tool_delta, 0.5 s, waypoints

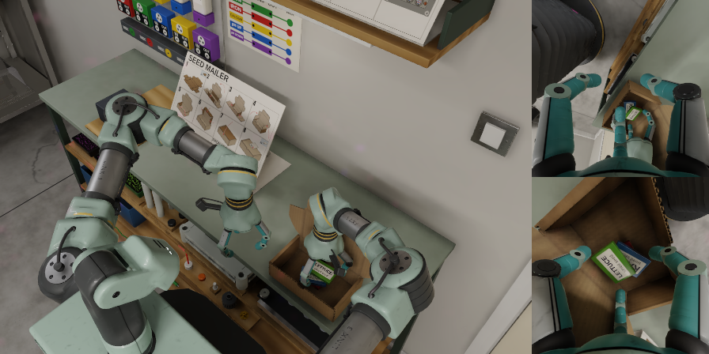R 142 1048 681, 1 100 0, -98 1 21, 92, tips 0 -54 147, 46 27 146, -47 27 147. L -55 939 684, 0 100 0, -31 0 95, 64, tips 0 41 146, 34 -19 146, -35 -20 146. Base. Camera 1106, 0 72 69, 100 0 0

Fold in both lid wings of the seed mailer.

R506503466500500500501t500499500i500500500m501500500 L500500500500500500501t500500500i499500500m500501500
